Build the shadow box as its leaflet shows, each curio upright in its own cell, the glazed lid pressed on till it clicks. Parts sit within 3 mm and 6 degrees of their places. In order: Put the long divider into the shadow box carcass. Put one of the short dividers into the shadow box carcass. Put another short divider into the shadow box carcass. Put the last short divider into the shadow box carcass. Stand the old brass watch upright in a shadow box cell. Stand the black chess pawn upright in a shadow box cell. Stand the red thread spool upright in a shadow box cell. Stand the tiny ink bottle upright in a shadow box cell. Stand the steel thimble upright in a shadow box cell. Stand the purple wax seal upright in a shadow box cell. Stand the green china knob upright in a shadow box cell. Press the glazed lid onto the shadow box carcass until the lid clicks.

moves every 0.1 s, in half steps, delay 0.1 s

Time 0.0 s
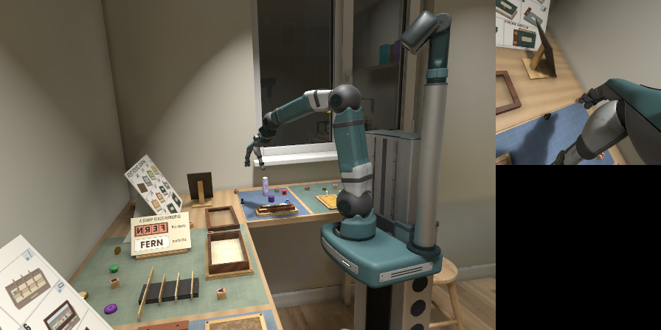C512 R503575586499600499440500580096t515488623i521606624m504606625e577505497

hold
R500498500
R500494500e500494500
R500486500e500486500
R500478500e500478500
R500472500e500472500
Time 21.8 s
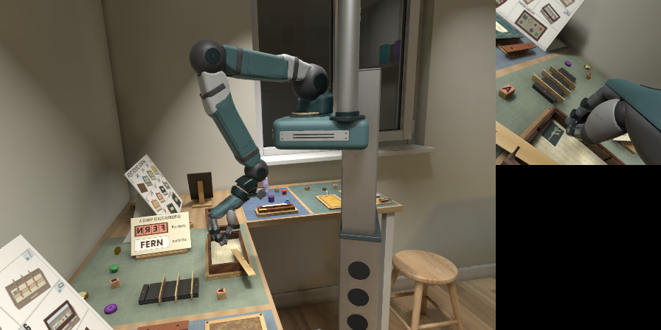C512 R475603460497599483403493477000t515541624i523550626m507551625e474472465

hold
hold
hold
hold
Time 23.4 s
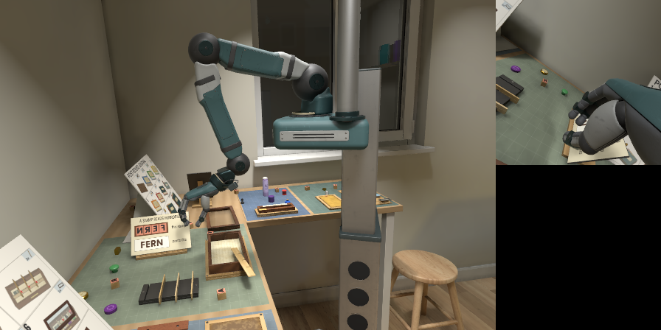C512 R446592478474596487404474497020t515530624i524564626m507564625e470463488

R428474568503516514500
R432474570505514515500
R437478567506514513500
R446482560504512510500
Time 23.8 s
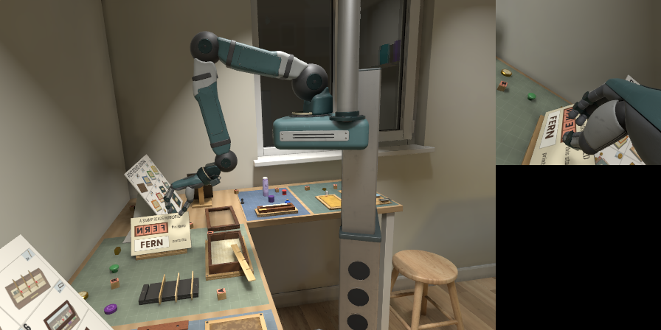C512 R431587492464593493407464506020t515529624i524565626m507564625e470460499

R461484549503510508500
R475488535502506505500
R488494519501504503500
hold
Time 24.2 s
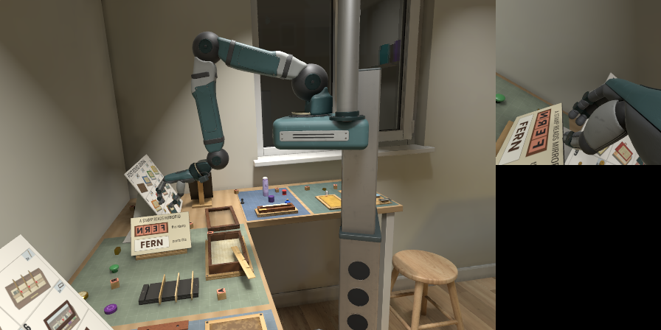C512 R423584501459591497409460511020t515529624i524565626m507564625e470459503

hold
hold
hold
hold
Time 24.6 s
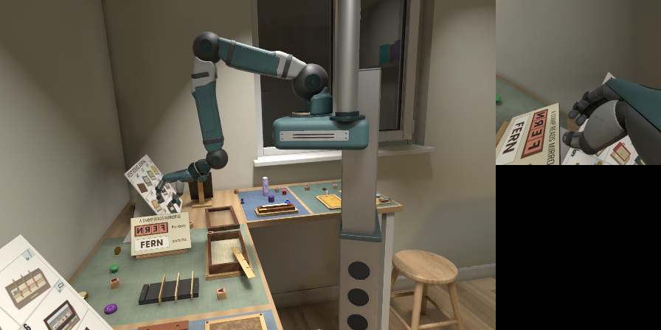C512 R423584501459591497409460512020t515529624i524565626m507564625e470459503

B496500496
B486500486
B472501470
R506496502 B459502455
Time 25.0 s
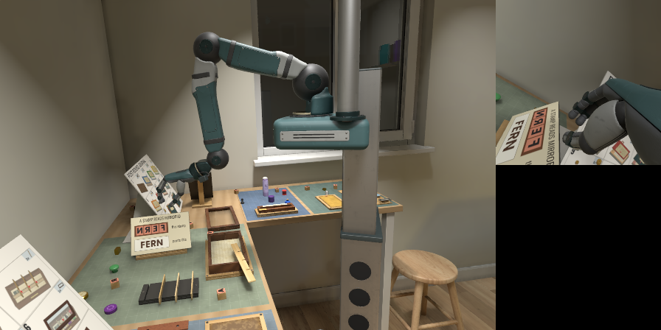C512 R426584503459591497409460514020t515529624i524565626m507564625e475459505

B448503444
B440503438
B436504434
B436504434
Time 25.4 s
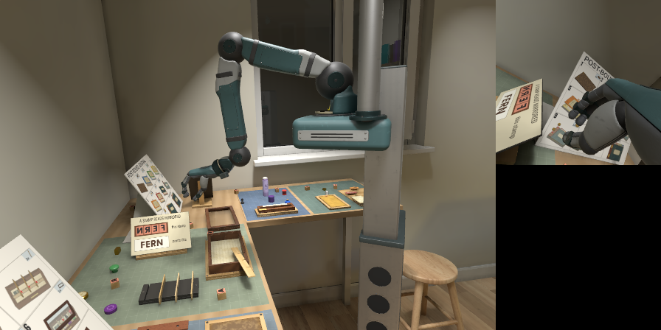C512 R450584516459591504413460528020t515529624i524565626m507564625e500459510

B439504437
B446503445
B455502454
B467502467
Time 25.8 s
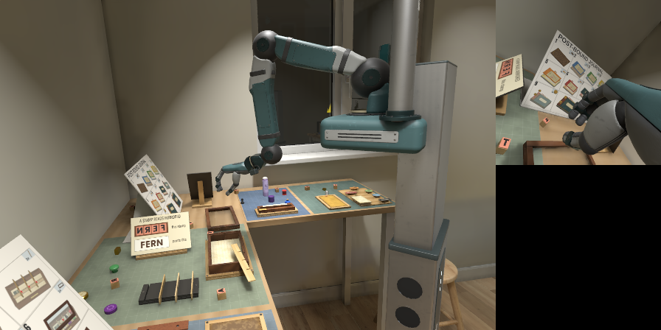C512 R478584526460591511419459543020t515529624i524565626m507564625e525459511

R497502501 B481501481
B491501497
R496502500 B489501512
B477500525
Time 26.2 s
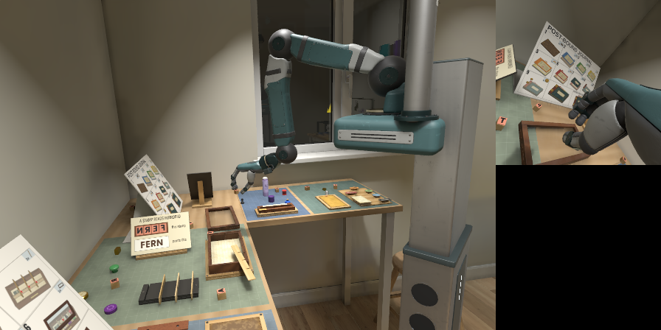C512 R486584527461591513421460547020t515529624i524565626m507564625e530459509

B462499539
R507496494 B449498551
R504498495 B441497558
R500500500 B437497564
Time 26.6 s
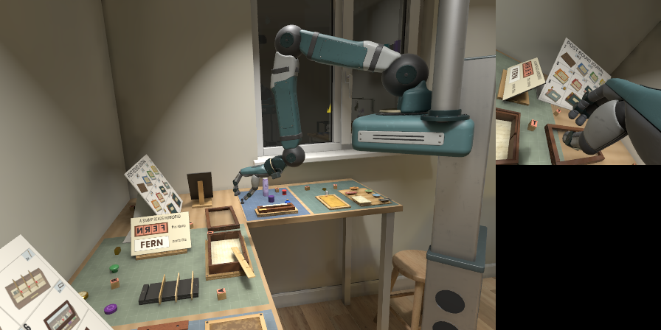C512 R493584501460591508416460537020t515529624i524565626m507564625e540459486

R500498500 B436496565
B437497563
B442497557
R502500501500500500500 B451498549
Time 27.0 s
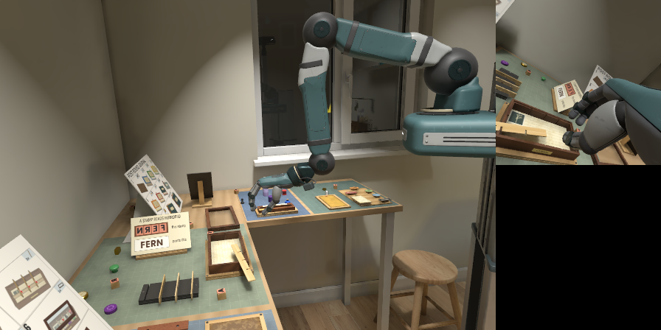C512 R509584462459591501411460522020t515529624i524565626m507564625e558459457

B462498539
R497502503 B475499524
B489499510
R496502505
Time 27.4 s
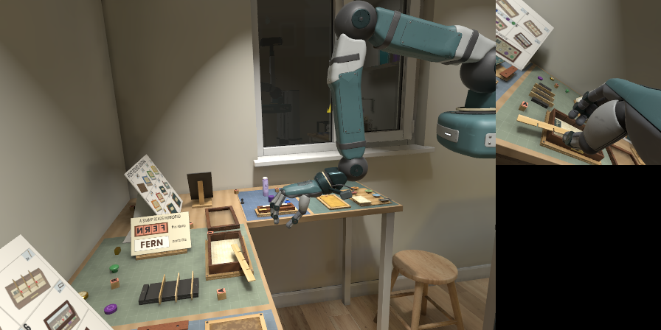C512 R521583443459591497409459512020t515529624i524565626m507564625e567459445

hold
hold
hold
hold
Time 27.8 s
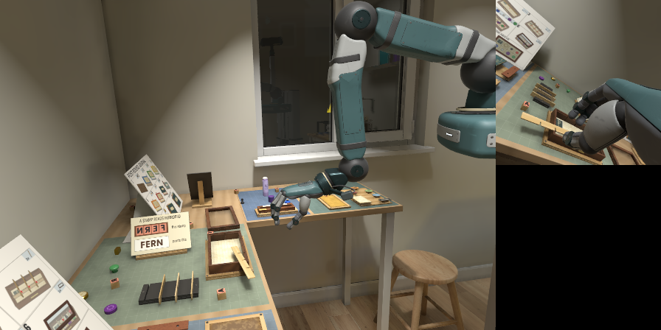C512 R520584443459591497409460513020t515529624i524565626m507564625e567459445

hold
hold
hold
hold
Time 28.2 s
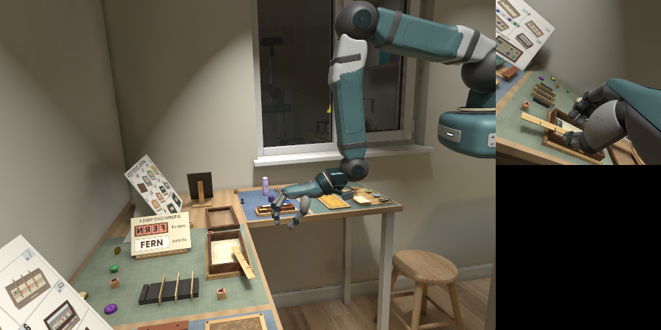C512 R520584444459591497409460513020t515529624i524565626m507564625e567459445

B500500500
hold
hold
hold
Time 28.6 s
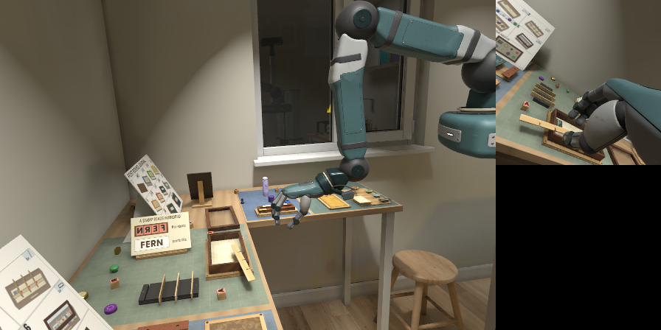C512 R520584444459591497409460513020t515529624i524565626m507564625e567459445

hold
hold
hold
hold
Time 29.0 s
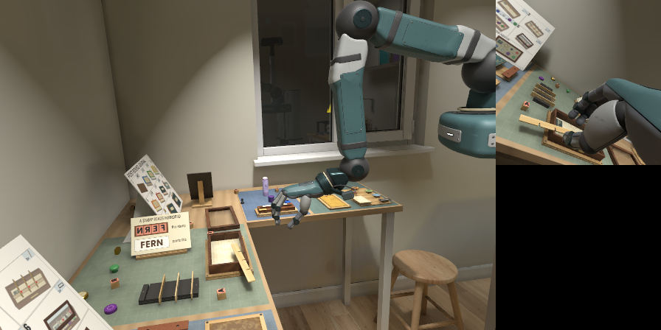C512 R520584444459591497409460513020t515529624i524565626m507564625e567459445

hold
hold
hold
hold
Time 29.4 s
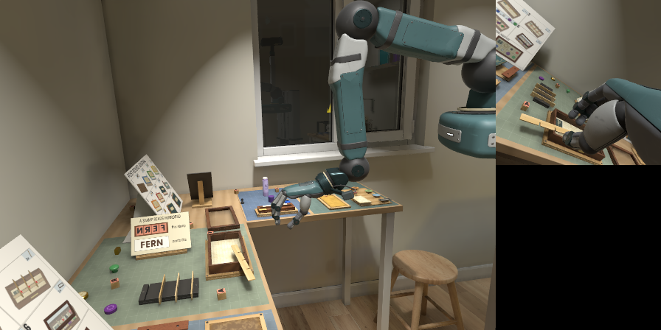C512 R520584444459591497409460513020t515529624i524565626m507564625e567459445

R494510500502500507500
R487520499503498514500
R483530500503498520500
R481534499503498525500
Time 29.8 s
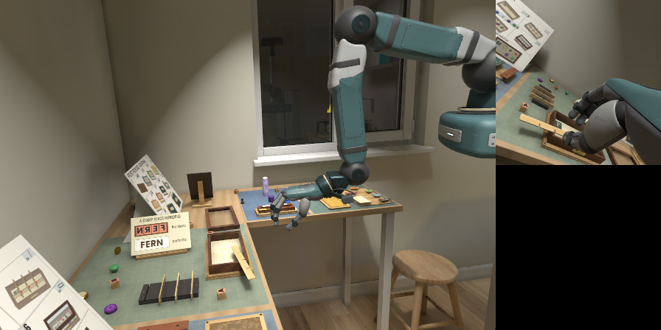C512 R518586443453588498412454512020t515529624i524565626m507564625e565467445

R479538498504498527500
R477538497506498528500
R477538497506498528500
R479538498504498527500
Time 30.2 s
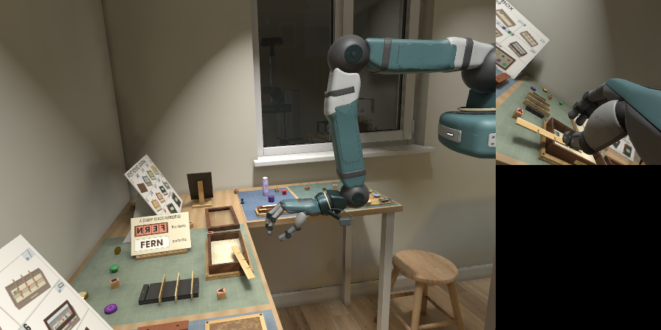C512 R513594443437578500422438508020t515529624i524565626m507564625e561485445

R479538498504500527500
R478538500504500527500
R477540499504500527500
R477538497504500527500
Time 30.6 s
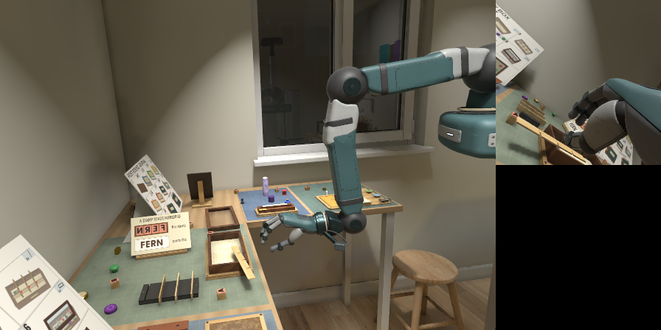C512 R508601443423564502436423506020t515529624i524565626m507564625e562503444

R477538497504500527500
R479536498505500526500
R484530498505500521500
R490520498502500516500
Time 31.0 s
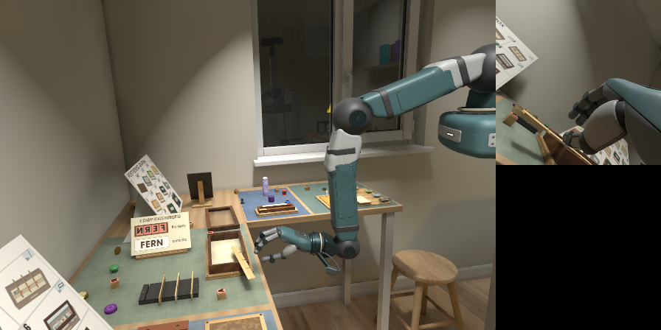C512 R503608443413548504452413503020t515529624i524565626m507564625e567521444

R496510500
hold
R500500500500500500500
hold
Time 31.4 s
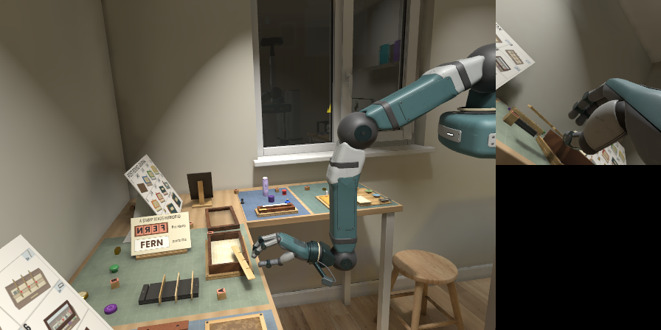C512 R502610443410544504456410502020t515529624i524565626m507564625e568524444

hold
hold
hold
hold
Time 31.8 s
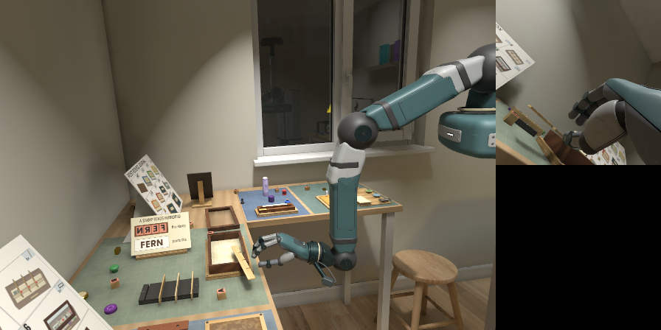C512 R502610443410544504456410502020t515529624i524565626m507564625e568524444

hold
hold
hold
hold
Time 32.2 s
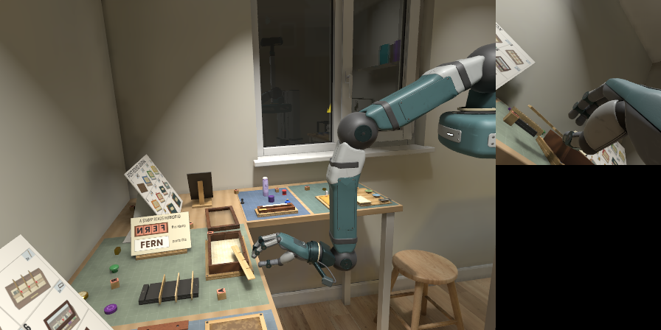C512 R502610443410544504456410502020t515529624i524565626m507564625e568524444

hold
hold
hold
hold
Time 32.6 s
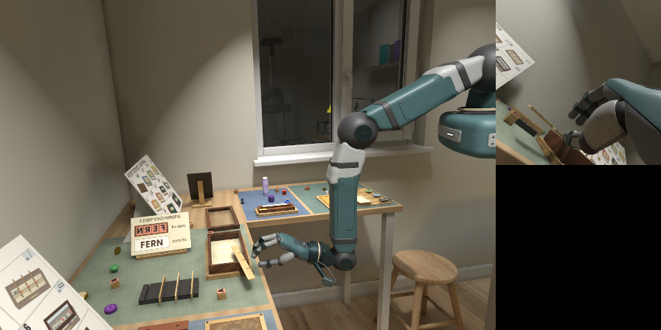C512 R502610443410544504456410502020t515529624i524565626m507564625e568524444

hold
hold
hold
R489506500
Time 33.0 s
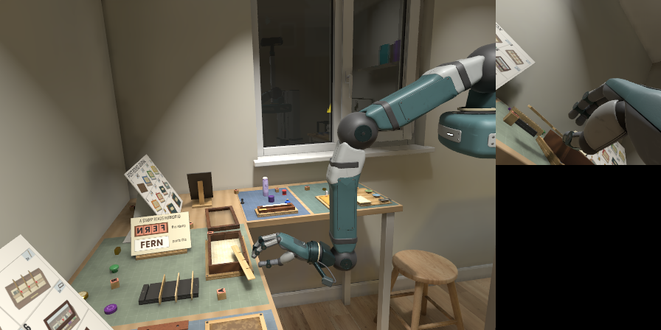C512 R502610443410544504456410502020t515529624i524565626m507564625e568524444

R476512501
R470514501
R471512502
R474512500
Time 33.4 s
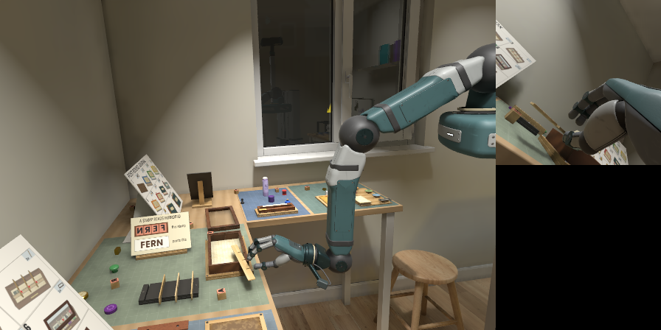C512 R497612443410544504456410502020t515529624i524565626m507564625e570528443

R476510501
R485508500
hold
hold
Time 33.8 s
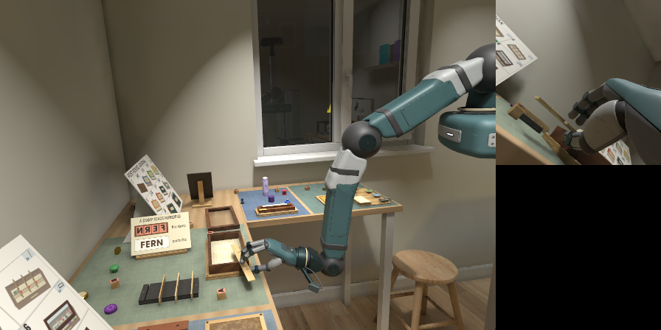C512 R493614443410544504456410502020t515529624i524565626m507564625e571530443

Rt500504500i500494500m500495500
hold
Rt500504500i500494500m500495500
Rt500504501i500494500m500495500
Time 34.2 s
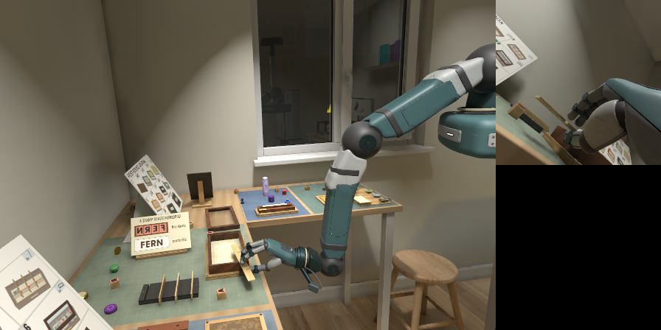C512 R493614443410544504456410502012t515533624i524560626m507560625e571530443

Ri500494500m500495500
Rt500504500i500493500m500495500
Rt500506500m500494500
Rt500506499
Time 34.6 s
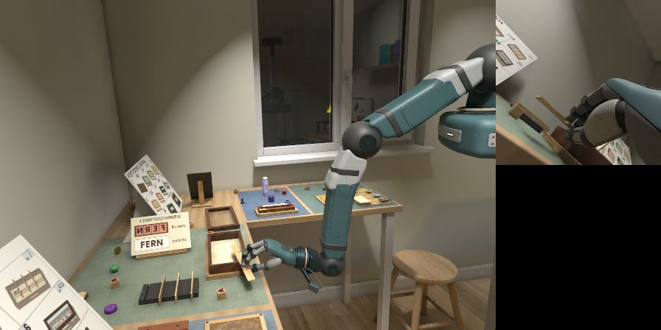C512 R493614443410544504456410502003t515536625i525553626m507555626e571530443

Rt500503499i499497499m499498499
Rt501507497i498495498m499497497
Rm499496497
Rt501509498m500495498
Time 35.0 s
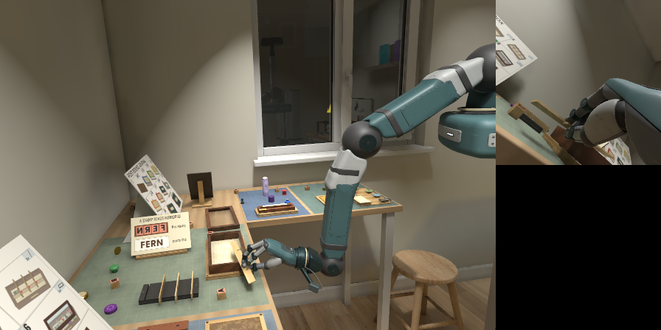C512 R493614443410544504456410502000t515537625i524551626m506554625e571530443

Rt501508498
hold
hold
R500484500
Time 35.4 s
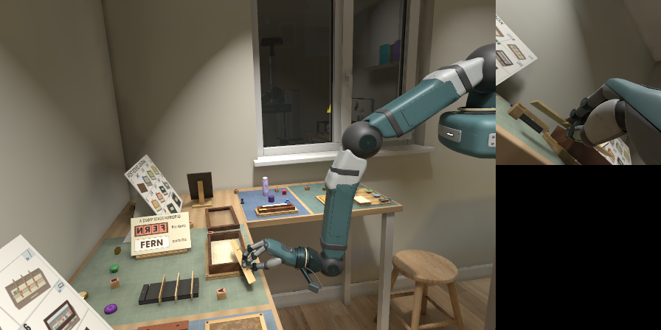C512 R493614443410544504456410502000t515538625i524551626m507554626e571530443

R500468500
R497456501
R499456502
R500458500
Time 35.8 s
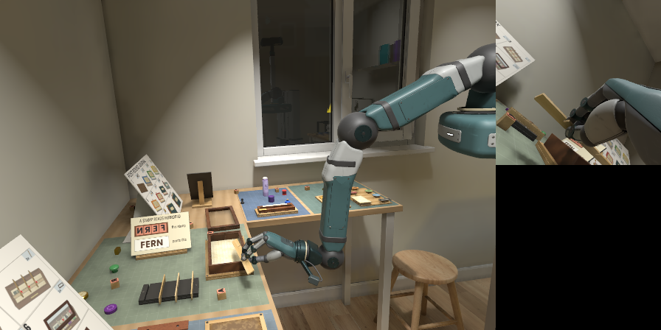C512 R493607443410544504456410502000t515538625i524551626m507553626e567521444

R500464500
R498478499
hold
R500500500
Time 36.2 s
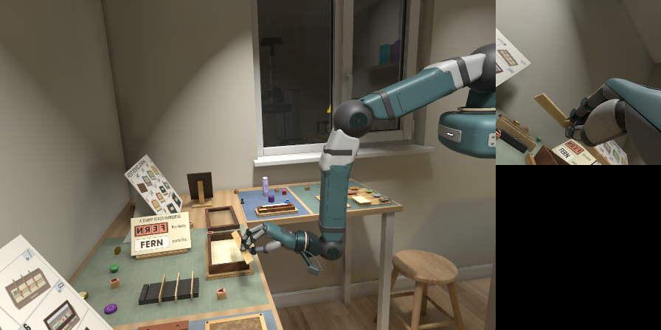C512 R493602443410544504456410502000t515538625i524551626m507553626e565516444

hold
R503500503
R510500519501504496500
R519500538504508491500
R534498561506512485500
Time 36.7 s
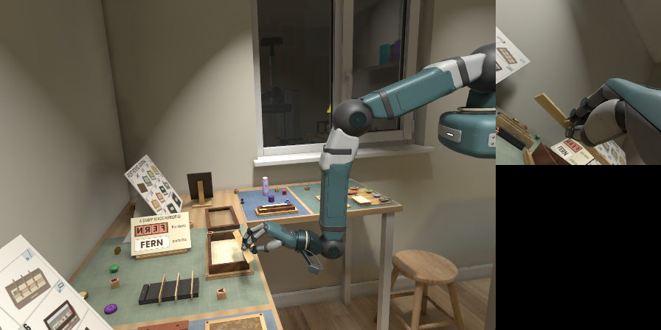C512 R495602447412546507454411502000t515538625i524551626m507553626e565514446

R547498577505516481500
R558498583507518477500
R563498585506520474500
R568498585506520474500
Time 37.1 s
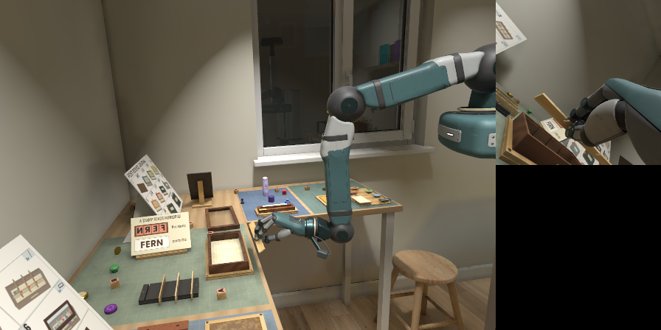C512 R506602463422559519441420505000t515538625i524551626m507553626e564505456

R568500583504520474500i500496499m499495498
R572500580504520474500
R574500579502520473500
R575498577502520473500
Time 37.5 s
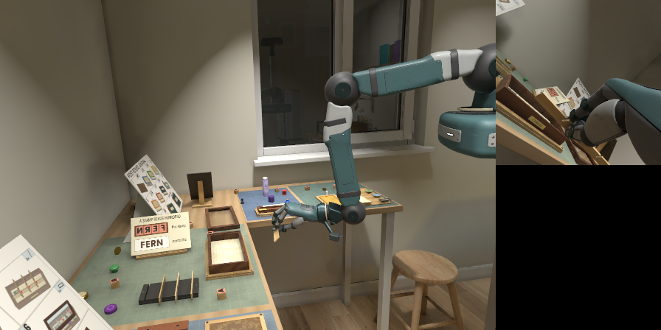C512 R522602480437572530428432512000t515538625i525551626m506553626e566495467

R576498573500520472500
R580500570499518470500
R582500569499518470500
R585500568497518469500
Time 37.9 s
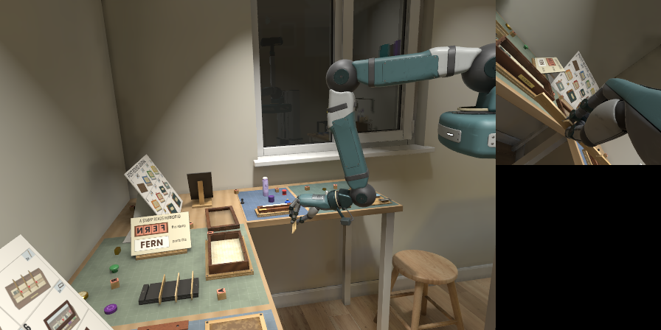C512 R539603494458583537418448523000t515538625i525551626m506553626e571486479

R586500566495520468500
R587500562493518469500
R589500559491518468500
R589500557489518468500
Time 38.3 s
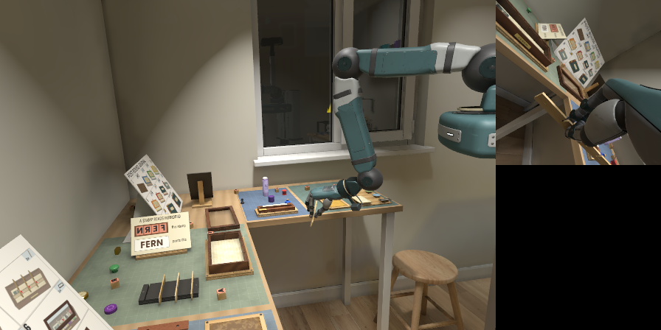C512 R558603506482591537412468536000t515538625i525551626m506553626e579476491

R588500554488518470500
R583500550488516471500
R578500542487514473500
R561500531489510479500
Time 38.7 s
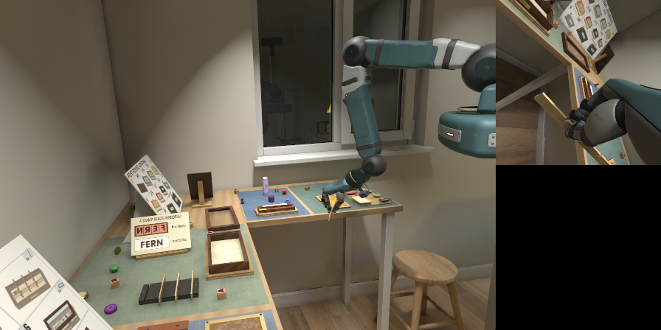C512 R575603515505596529413490548000t515538625i525551626m506553626e590468500

R545500518493506486500
R524500510497504492500
hold
hold
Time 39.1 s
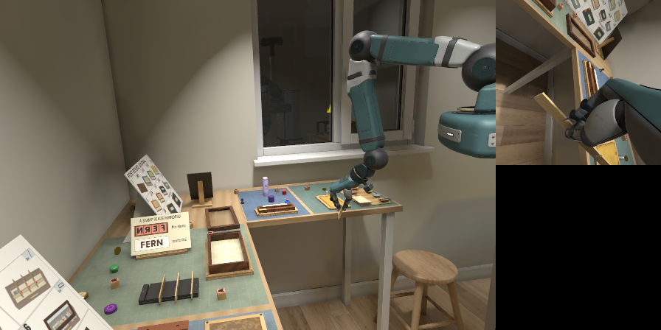C512 R582604517512596525414498550000t515538625i525551626m506553626e594465503

hold
hold
B506500506
B517500516
B531501529
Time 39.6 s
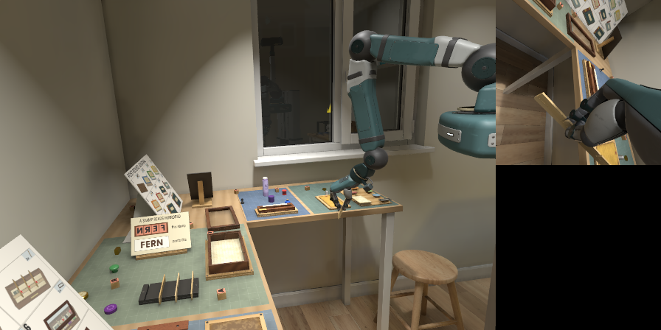C512 R580603517511596525413497550000t515538625i525551626m506553626e590465502

B542502541
R496502500 B552502549
B559503555
R498500499500500500500 B565504561
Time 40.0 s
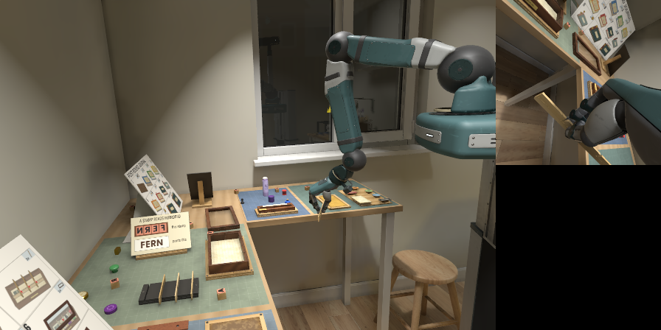C512 R553603512508596526408497539000t515538625i525551626m506553626e563465498

B567504564
B567504562
R501500498 B565504560
B560503556
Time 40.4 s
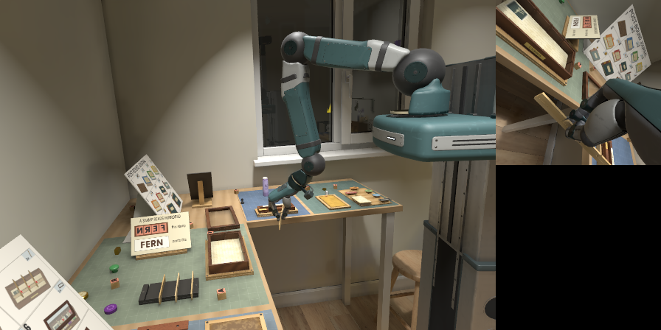C512 R513604498504596527402498521000t515538625i525551626m506553626e526465486

B552502547
B543502540
B532501531
R502498501 B519501518
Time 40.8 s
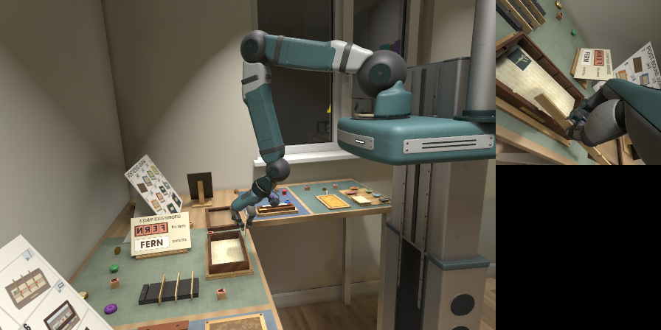C512 R486604484500596528400498508000t515538625i525551626m506553626e503465475

R504498501
hold
hold
R500500500
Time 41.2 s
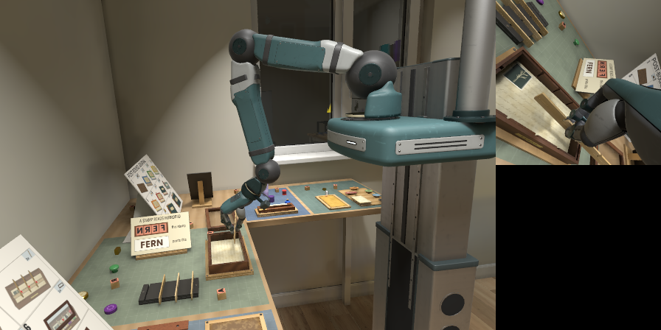C512 R483603482499596528400497506000t515538625i525551626m506553626e501465474

hold
hold
hold
R489502479499494502500
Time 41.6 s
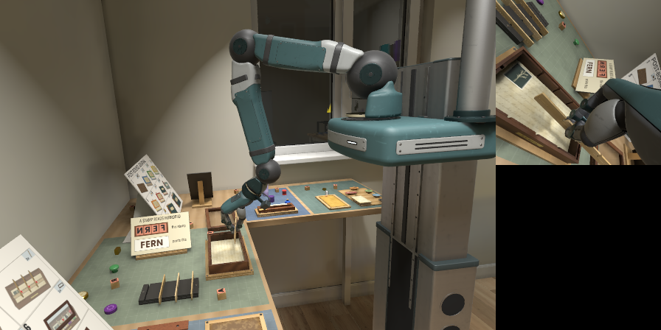C512 R483604482499596528400498506000t515538625i525551626m506553626e501465474

R477506454499488502500
R471514433497484501500
R472520429497482501500
R482524448497488501500
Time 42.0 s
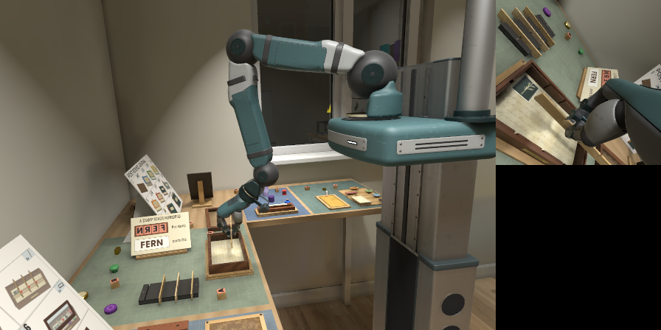C512 R478606472496596527400497497000t515538625i525551626m506553626e496468465

R491526475
R497520490
R499508497500498500500
hold
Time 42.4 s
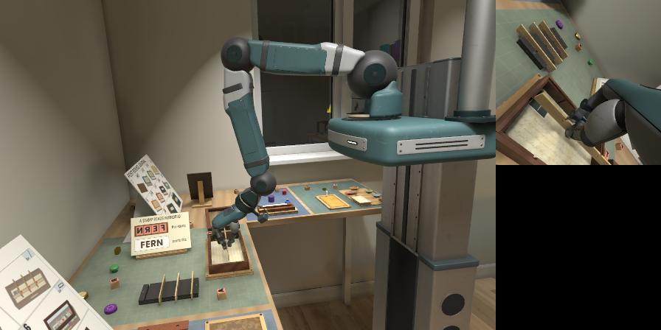C512 R476610467495597525400496494000t515538625i525551626m506553626e495472463

hold
R498504499499500502500
R498510499
R500516500
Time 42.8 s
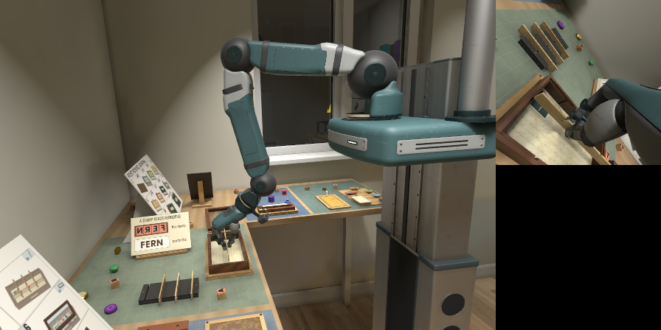C512 R476611467494596526400496493000t515538625i525551626m506553626e495473462

R500520500
R500522500
R500520500
R500512500
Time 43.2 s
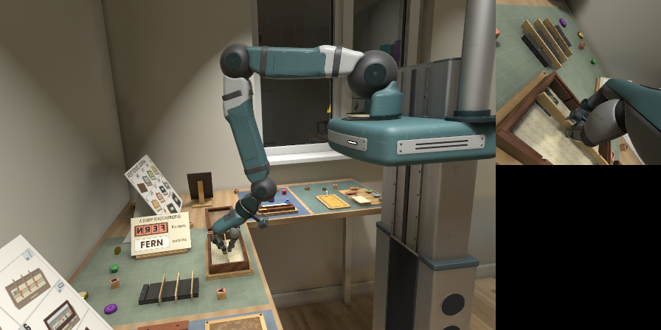C512 R476615467494596526400496493000t515538625i525551626m506553626e494478463

hold
hold
R500506500
R500514500t501506499m500496498
